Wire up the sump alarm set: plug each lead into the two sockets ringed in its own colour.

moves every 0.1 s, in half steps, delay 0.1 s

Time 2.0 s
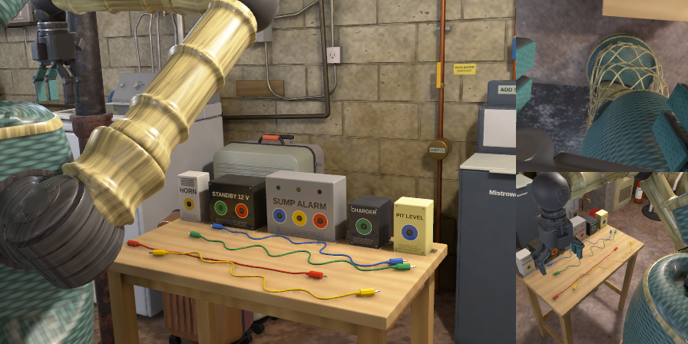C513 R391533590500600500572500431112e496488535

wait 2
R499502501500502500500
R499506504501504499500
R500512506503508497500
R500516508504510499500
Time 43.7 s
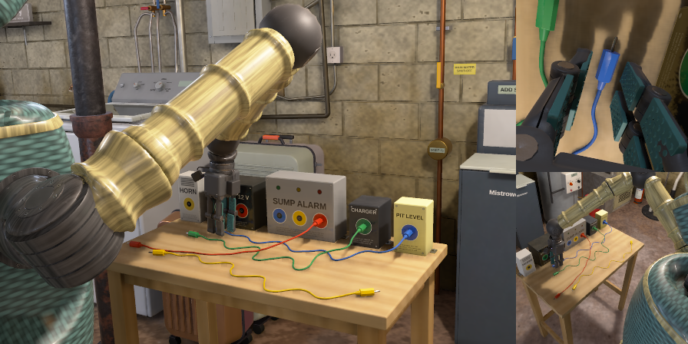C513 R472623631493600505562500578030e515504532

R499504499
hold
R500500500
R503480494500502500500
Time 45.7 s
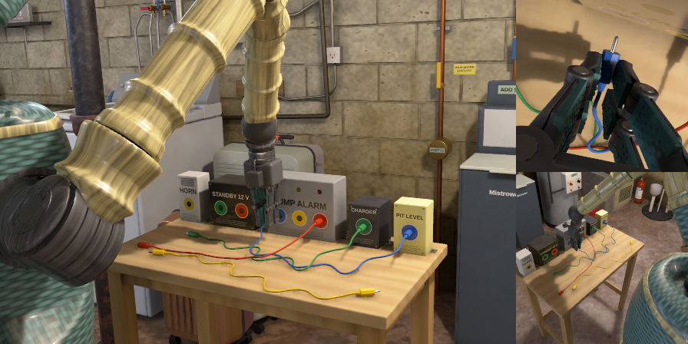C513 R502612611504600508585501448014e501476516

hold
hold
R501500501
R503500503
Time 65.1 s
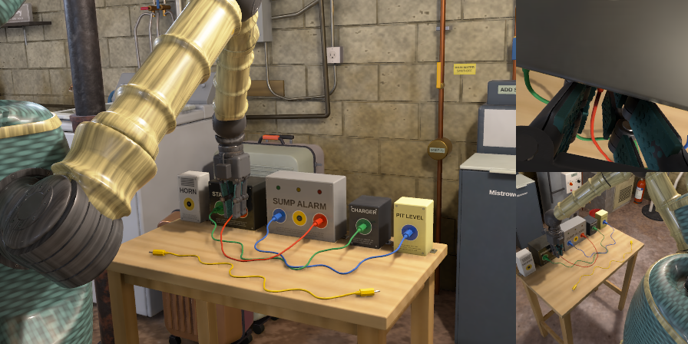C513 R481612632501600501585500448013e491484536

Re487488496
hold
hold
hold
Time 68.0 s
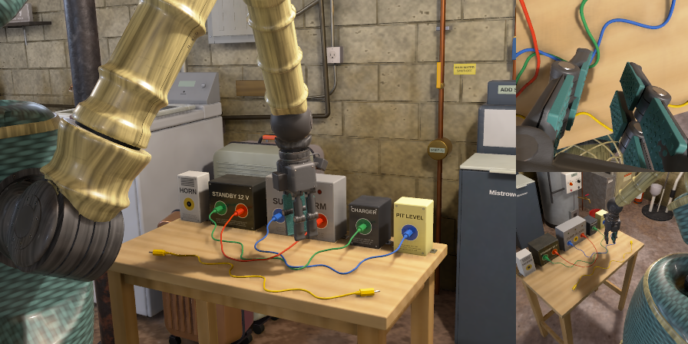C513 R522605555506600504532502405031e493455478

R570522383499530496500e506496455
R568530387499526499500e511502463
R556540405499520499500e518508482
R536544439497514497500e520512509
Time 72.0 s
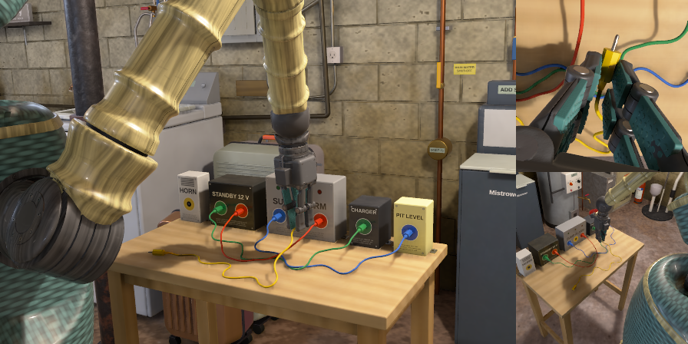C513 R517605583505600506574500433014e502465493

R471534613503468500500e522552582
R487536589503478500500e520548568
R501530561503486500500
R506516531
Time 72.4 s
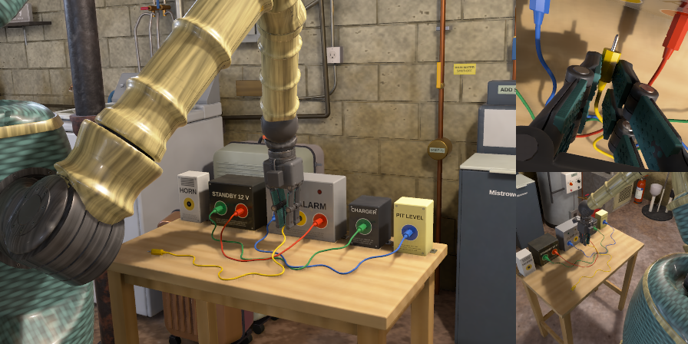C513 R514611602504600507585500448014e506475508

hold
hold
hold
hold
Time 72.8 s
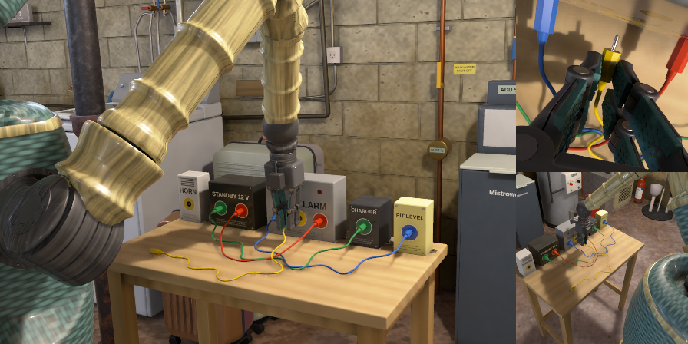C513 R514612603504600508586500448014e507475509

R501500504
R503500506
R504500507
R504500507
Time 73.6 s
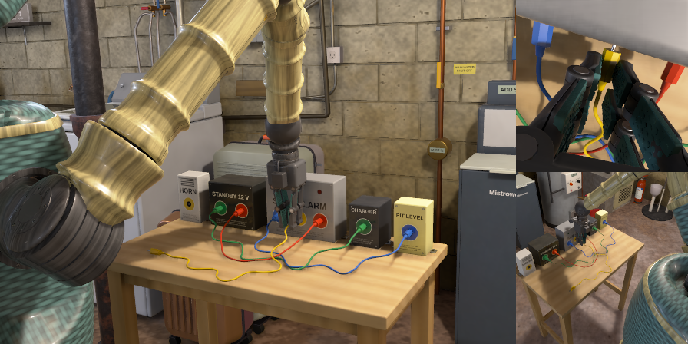C513 R516612606504600508585500448014e507477510

R506500509
R506500509
R507500510
R506500511
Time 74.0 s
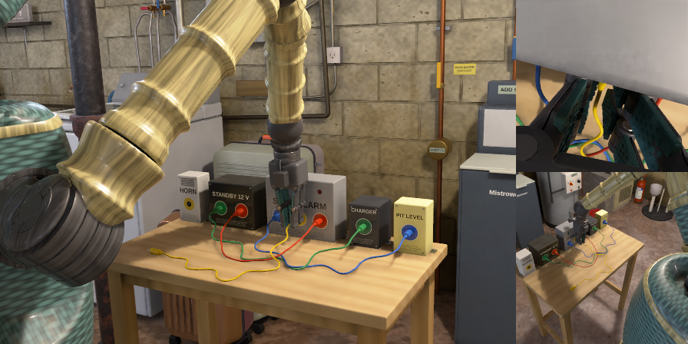C513 R517612608504600508586501448014e508478511

R507500513
R508500514
R508500514
R510500516
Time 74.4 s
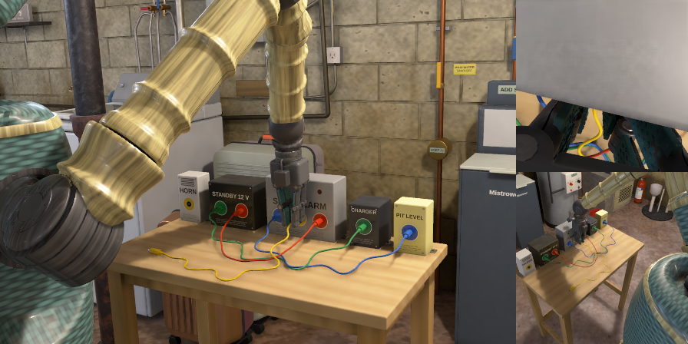C513 R517612609504600507586500448014e508479512

R511500520
R514500523
R501502501503500500500
hold
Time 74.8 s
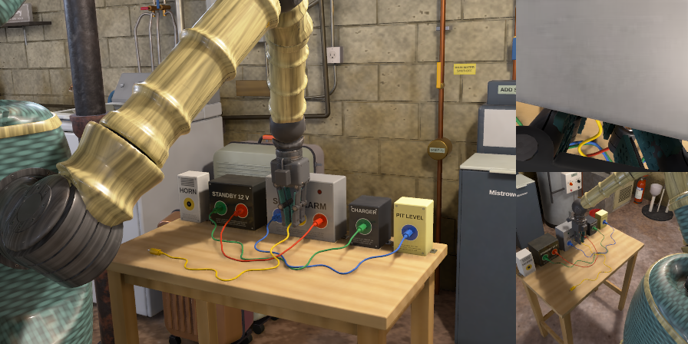C513 R518612609503600506586501448014e509480512

hold
R500500503
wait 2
R499498501501500499500
R499498499
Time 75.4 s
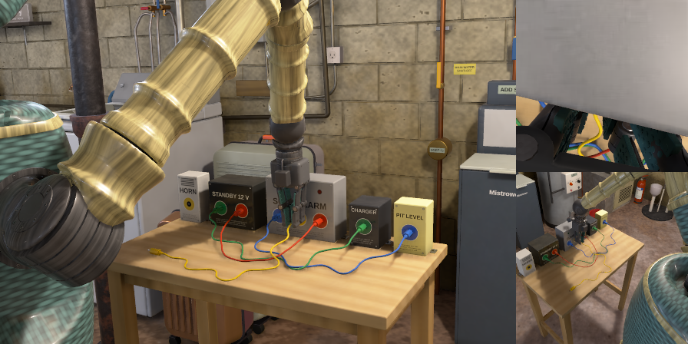C513 R518612609503600507586501448014e508479512

hold
hold
R500498500
hold
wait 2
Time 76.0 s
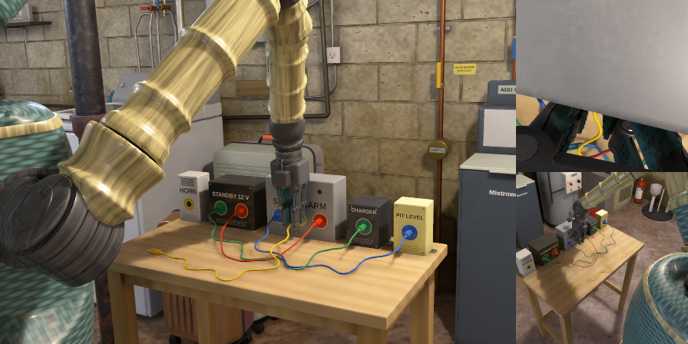C513 R518612609504600507586501448014e508479512

R500500500500500500516
hold
hold
hold
R494488497
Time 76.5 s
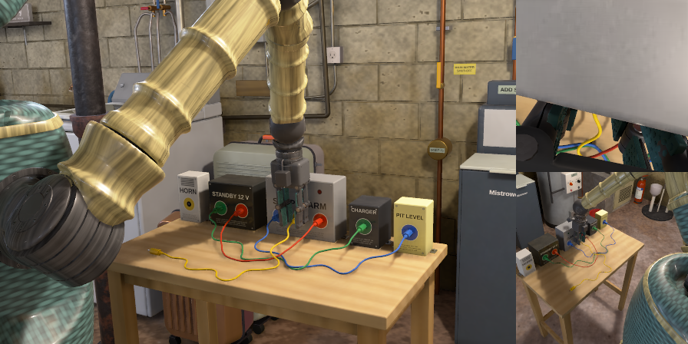C513 R518612609503600507586501448030e508479512

R486464491501498499500
R466446486500488500500
R429446480499470501500
R401462477499452501500e493476465
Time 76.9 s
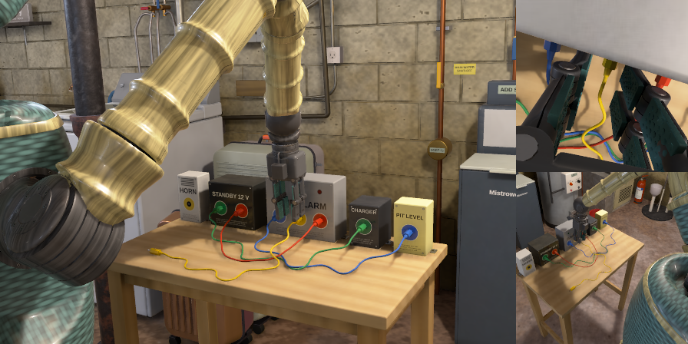C513 R512604607503600508589501454030e505473506

R386482478499442501500e500488477
R381496480499438501500e503498492
R383506481496434501500e506506503
R386510481496432501500e506512511
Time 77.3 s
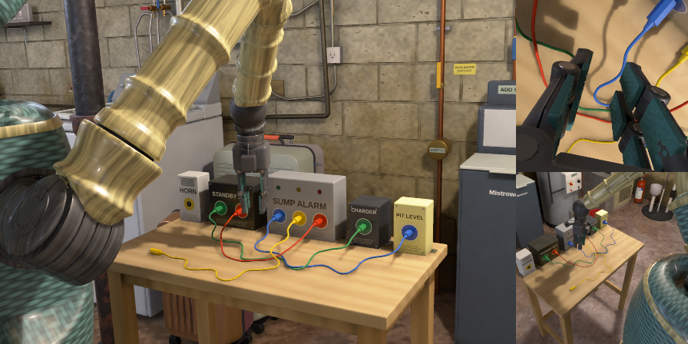C513 R488601602500600508600500496030e505471504

R387514483497432500500e506514520
R387516483499432501500e503516528
R384520483499434501500e496516535
R384526483497436500500e489518545
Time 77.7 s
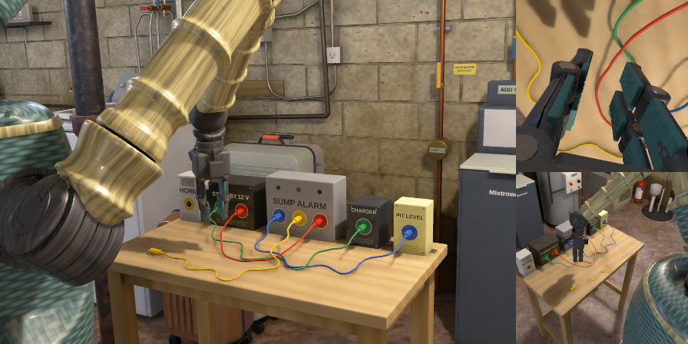C513 R464603598497600505590500544030e504473509

R384534483497440500500
R400542487499452501500
R434550490499468501500
R466544494499482501500
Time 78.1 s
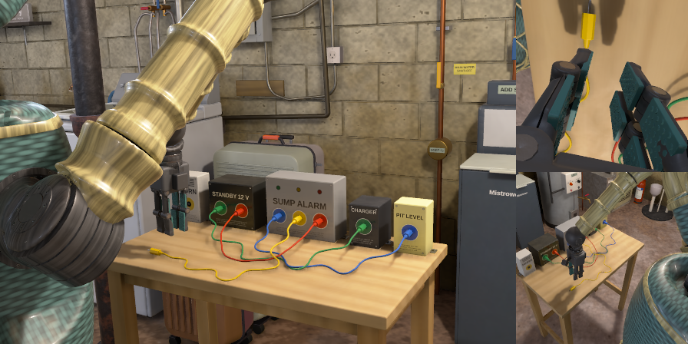C513 R441611595497600503565500576030e498477521

R489524497
hold
hold
hold
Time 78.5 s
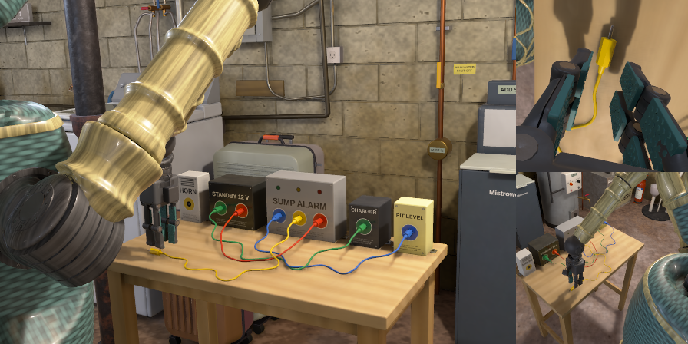C513 R439616594496600502561501579030e498479524

R496512501500498500500
R492524503500496500500e499514518
R492530503500496500500e498516521
R496528501e496512518
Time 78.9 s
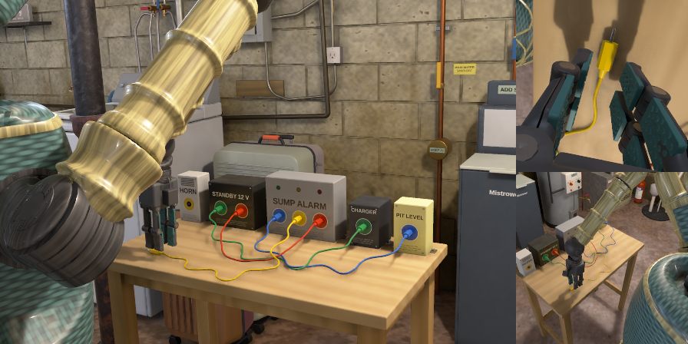C513 R437619594496600502560501580030e497481527

R500522500500498500500e497508514
R500516500500498500470e499506510
R500508500e497502506
Re499500501
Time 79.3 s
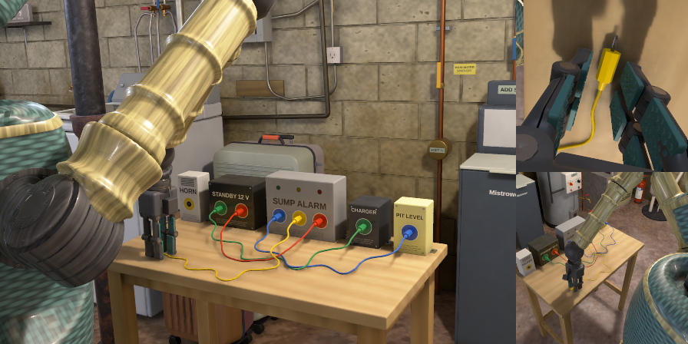C513 R437623595496600502559501581019e497482529

hold
R500498500500502500500
R500474503500504500500
R501450510500510500500
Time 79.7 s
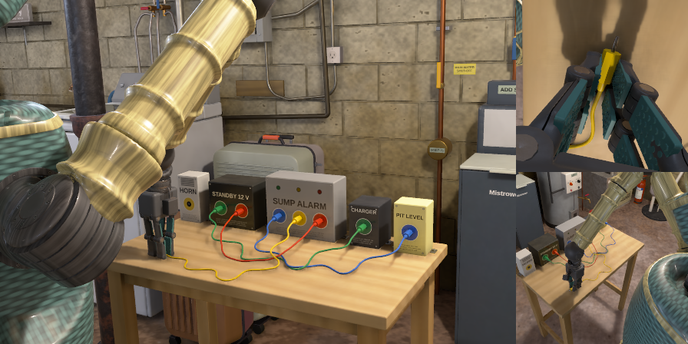C513 R437623595496600502559501580013e497481528

R501438538500532500500e487476482
R501444566500556500500e466478503
R500464588500570500500e445482527
R497482590500576500500e433488541
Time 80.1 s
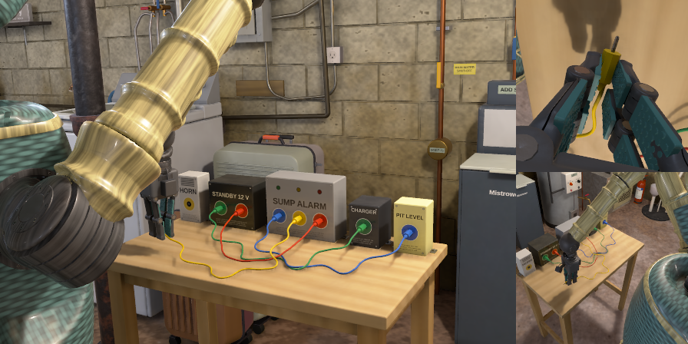C513 R438611605497600503580501560013e490476528

R498492589501578499500e426494545
R500494588501578499500e425498546
R500498588501578499500e425504549
R500502588501576499500
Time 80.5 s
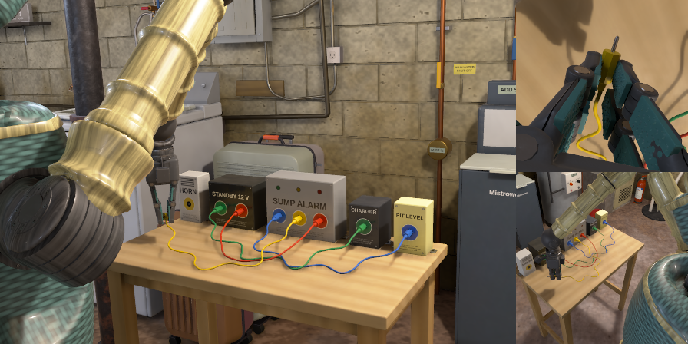C513 R437609624498600503600501506013e475476538

R502506591501572499500
R508508593501568499500
R512512578500550500500e464536547
R515514555500528500500e497538534
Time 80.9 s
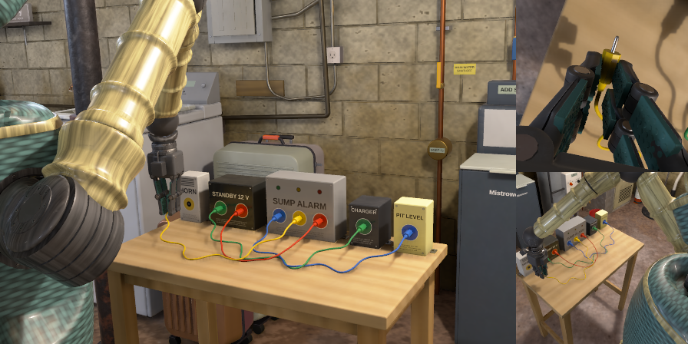C513 R438610643501600503589501455013e463482550

R514510528503512500500e510522516
Re506506506
hold
hold
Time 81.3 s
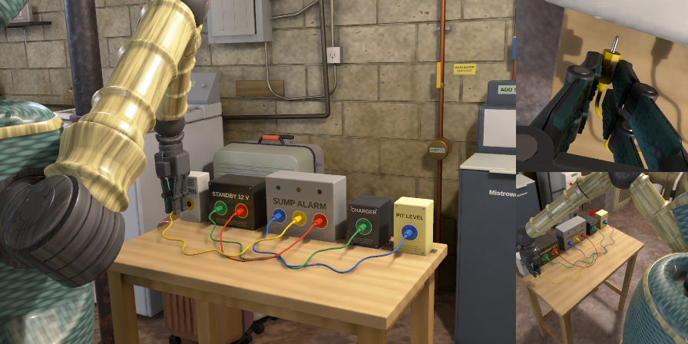C513 R441612649501600503585501448013e464485552

hold
R501500501
R501500504
R503500508499500499500
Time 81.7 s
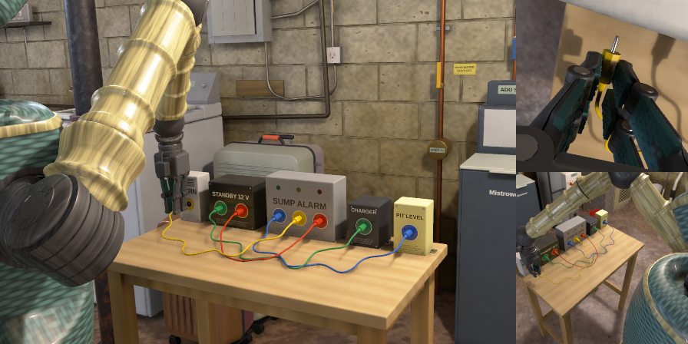C513 R441612649501600503585501448013e464485552

R504500507
R504500507
R504500507
R506500509
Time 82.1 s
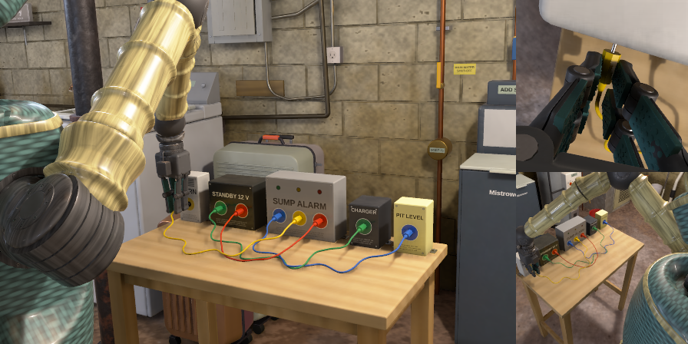C513 R442612650501600503585500448013e464487553

R506500509e517512503
R506500509e524514502
R506500511e525516503
R506502514e521516504
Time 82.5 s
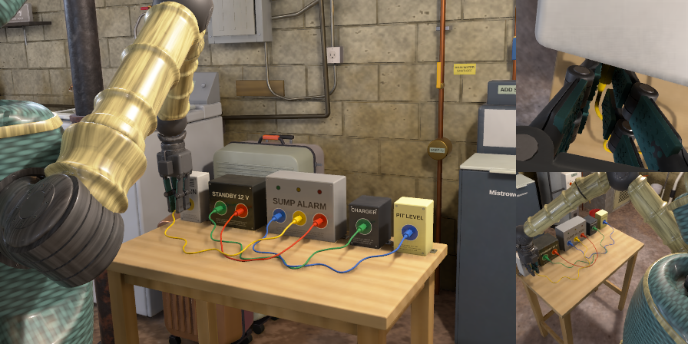C513 R443612652501600503585500448013e467489554

R506500514
R506500511
R507502516
R508502517503498500500
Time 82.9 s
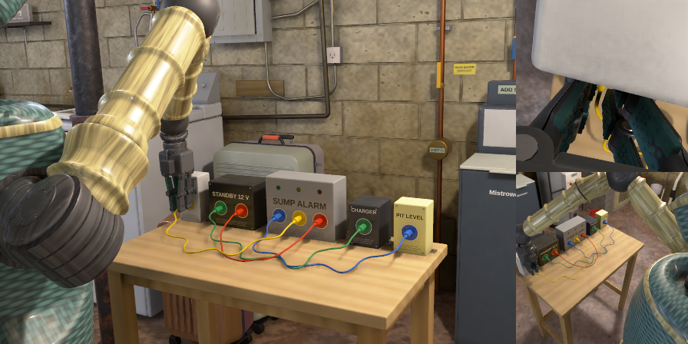C513 R443612653501600502585500447013e469491554

R510502518
R508502517
R511502523
R500504503500500500500
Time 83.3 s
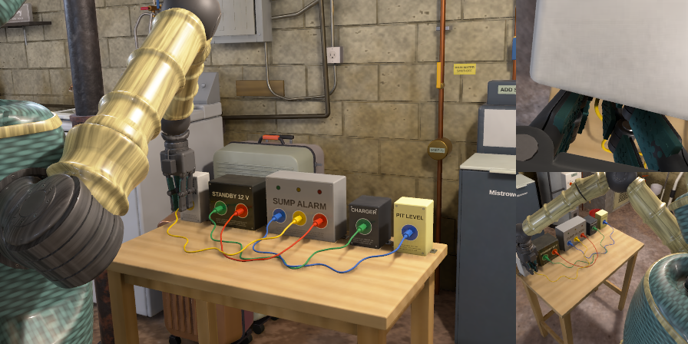C513 R444612654501600502585500448013e469492555

R500502503503500500500
hold
hold
hold
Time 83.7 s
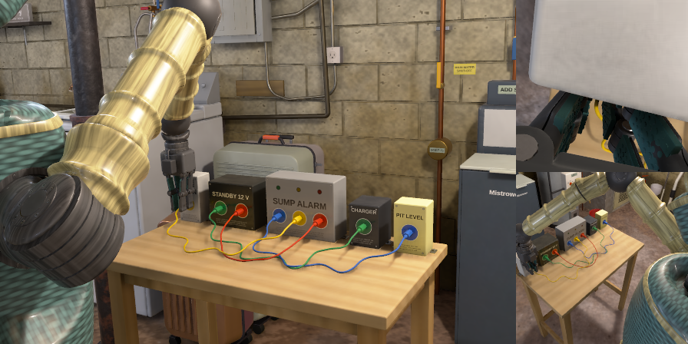C513 R444612654501600502585500448013e469491554

hold
hold
R499500501
R497500500
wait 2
R497500500501498499517
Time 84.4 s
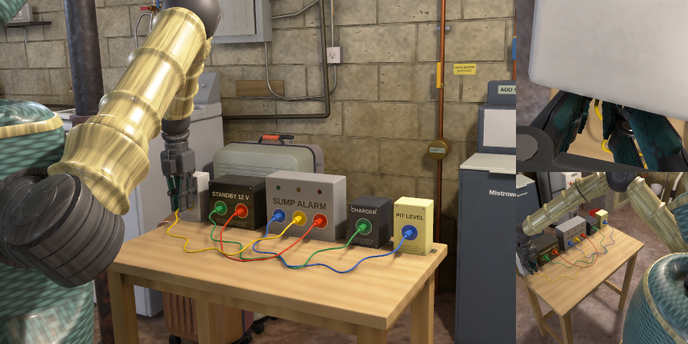C513 R444612654501600502585500448013e469491554

hold
hold
hold
R499488496
